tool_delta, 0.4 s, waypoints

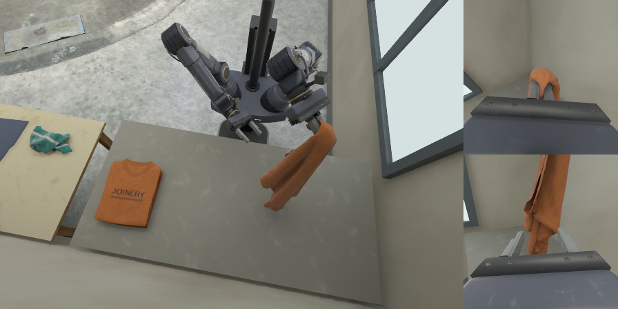R 127 874 449, 64 3 -77, -74 -27 -62, 70. L 274 534 274, 54 39 -75, -81 -1 -59, 4. Base. Camera 2069, 4 92 38, 100 -4 0

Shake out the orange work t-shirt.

R506488514496499526500 L493501511512499495496 B500500500
